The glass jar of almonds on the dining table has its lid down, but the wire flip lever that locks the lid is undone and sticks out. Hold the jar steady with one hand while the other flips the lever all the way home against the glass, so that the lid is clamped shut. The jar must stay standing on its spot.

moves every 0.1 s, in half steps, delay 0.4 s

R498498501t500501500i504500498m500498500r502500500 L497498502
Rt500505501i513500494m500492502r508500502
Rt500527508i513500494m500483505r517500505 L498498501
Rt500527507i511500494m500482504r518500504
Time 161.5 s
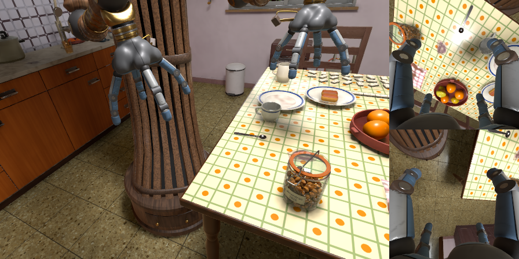C533 R468569392518598495547487413195t500390679i609500679m500609679r391500679e396525477 L589562427501599484426511566195t500610679i610500679m500390679r390500679e550512533

Rt500527506m500482504r518500504
Rt500528503m500482503r518500503
Rt500528501m500482502r518500502
Rt500528499m500482501r518500501
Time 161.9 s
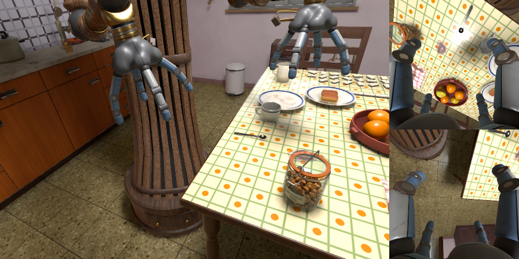C533 R468569392518598495547487413172t500407684i621500674m500598682r402500682e396525477 L589562427500599484426511566195t500610679i610500679m500390679r390500679e550512533

Rt500521497m500482500r518500500
Rt500515497m500482499r518500499
Rt500510496m500483498r517500498
Rt500509495m500483497r517500497
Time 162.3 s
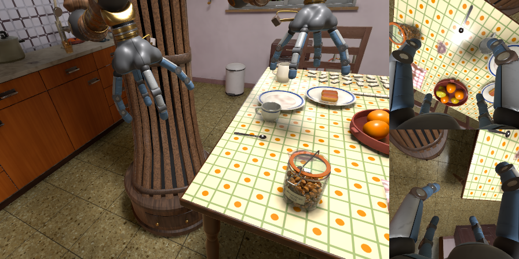C533 R468569392518598495547487413114t500443688i625500671m500576686r424500686e396525477 L589562427500599484426511566195t500610679i610500679m500390679r390500679e550512533

Rt500509495m500483497r517500497
Rt500506496m500484496r516500496
Rm500486497r514500497
Rm500488497r512500497
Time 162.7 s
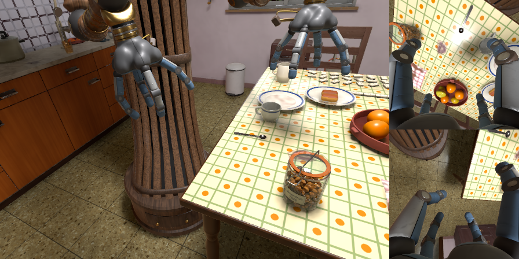C533 R468569392518598495547487413072t500463684i625500671m500554684r446500684e396525477 L589562427500599484426511566195t500610679i610500679m500390679r390500679e550512533

R496498505
hold
hold
R499500498 L494498499
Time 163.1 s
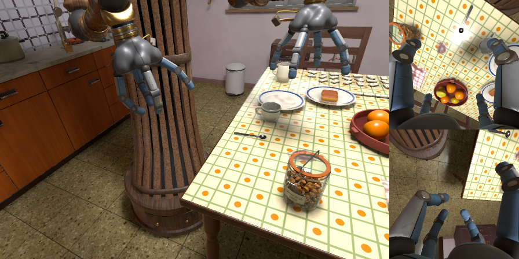C533 R468569392518598495547487413046t500470679i625500671m500536680r464500680e396525477 L589562427500599484426511566195t500610679i610500679m500390679r390500679e550512533

R502502482496498498500 L486502483498506494500
R509504463493494497500 L475506464497514488500
R515504447492492496500 L465512444495520486500
R519506436489492495500 L457516430495522482500
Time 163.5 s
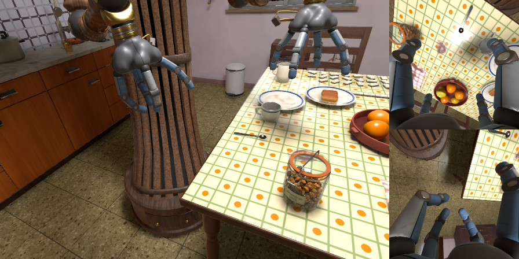C533 R468569392518598495547487413040t500471679i625500671m500530679r470500679e396525478 L589562427500599484426511566195t500610679i610500679m500390679r390500679e550512533

R523508431487490495500 L456520424494524480500e512506465
R528506430487490495500 L456522421494526480500e513506462
R530504431487490495500 L459522422493528478500e508508456
R530506431487490495500 L458524420493528478500e502510453
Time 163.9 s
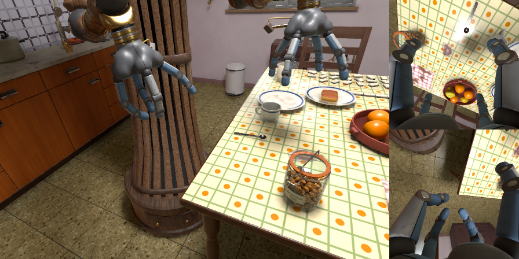C533 R471570382521597491551482416040t500470679i625500671m500530679r470500679e399525473 L583564417507598482436519574195t500610679i610500679m500390679r390500679e551512530

R532506433487490495500 L460528420493526478500e500512450
R534506433487490495500 L462528419493526478500e497512449
R537506434486490493500 L465528420493526478500e493512447
R538506435486490493500 L468530420493526478500e490510449
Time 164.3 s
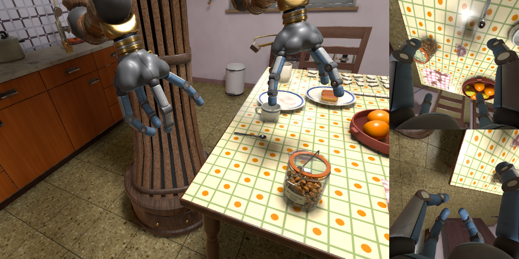C533 R477572368524596485556474421040t500470679i625500671m500530679r470500679e403523464 L575569401516596476453529583195t500610679i610500679m500390679r390500679e553514521

R537506441488490493500 L470530424492526481500e488510450
R534504448489492495500 L476528432493524483500e487508456
R528502459489494495500 L480522449494518485500e488506465
R520502472492494496500 L485514464495512489500
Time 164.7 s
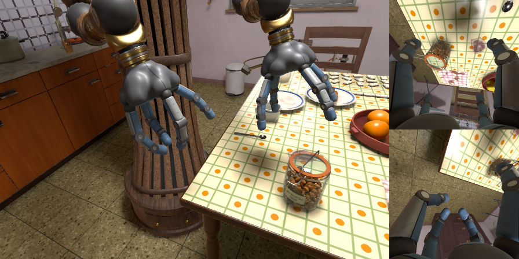C533 R486574350530593478561464430040t500470679i625500671m500530679r470500679e408519455 L566576380527590467479539590195t500610679i610500679m500390679r390500679e552517509

R509500489 L493506483497506495500
L498500497
hold
hold
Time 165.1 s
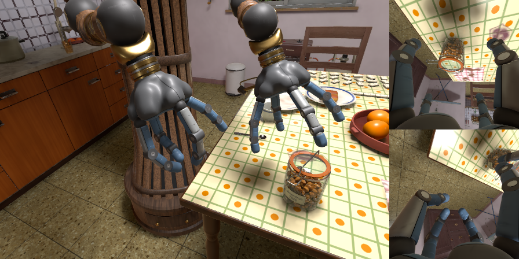C533 R494575339534590474564457436040t500470679i625500671m500530679r470500679e413515446 L561582365531586459499543590195t500610679i610500679m500390679r390500679e549519499

hold
hold
hold
R498498501 L498496504
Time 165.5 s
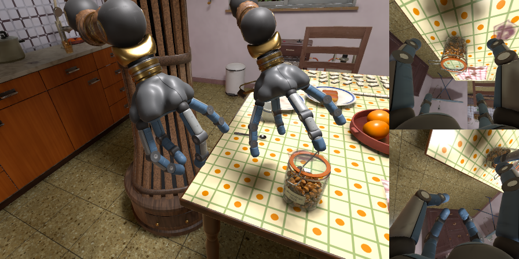C533 R495575338535590473564456437040t500470679i625500671m500530679r470500679e414514445 L561583363532585458501544590195t500610679i610500679m500390679r390500679e548519497

hold
hold
hold
hold
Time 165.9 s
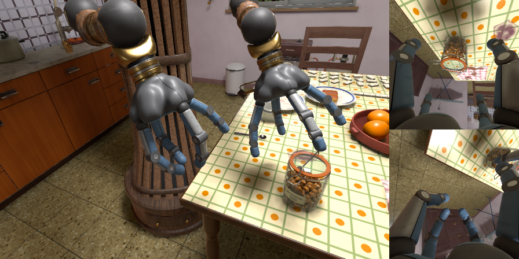C533 R495575338535590473564456437040t500470679i625500671m500530679r470500679e414514445 L561583363532585458501544590195t500610679i610500679m500390679r390500679e548519497

L497496502
Re502508496 Le501510497
R498496501e502514496 Le502516496
Re504516495 Le502520496
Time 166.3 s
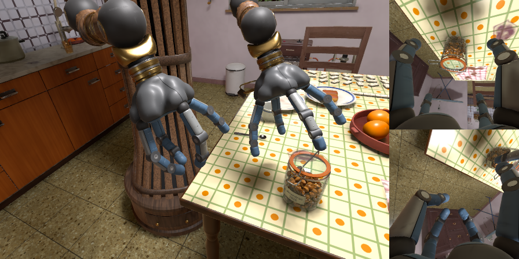C533 R495575338535590473564456437040t500470679i625500671m500530679r470500679e414514445 L561583364532585458501544590195t500610679i610500679m500390679r390500679e549519498

Re504518495 Le499520496
Re502522496 Le499526496
Re503526493 L498496501e501528494
Re503528493 Le501532494
